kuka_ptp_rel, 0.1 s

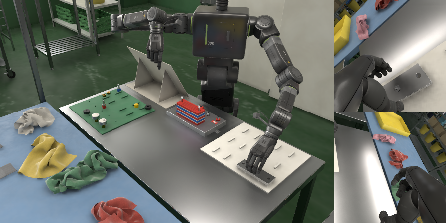R joints 98 68 -74 128 78 -82 51, 398 -239 382, 0 0 -100, 98 17 0, 41, tips 15 8 118, 15 85 119, 7 44 74, -10 40 66, -22 39 59. L joints 54 27 -50 49 71 -51 -31, 634 235 62, 0 0 -100, -81 59 0, 70, tips 15 -4 125, 21 -90 126, 4 -89 126, -12 -90 122, -28 -92 108. Torso joints 382. Base. Camera 1723 125 968, -83 -21 -52, -23 97 -2

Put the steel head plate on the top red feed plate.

R: GRIP(41.2)
L: PTP_REL {A1 -0.30, A2 -0.77, A3 0.23, A4 -1.66, A5 0.33, A6 0.81, A7 -1.38}
L: GRIP(70.3)
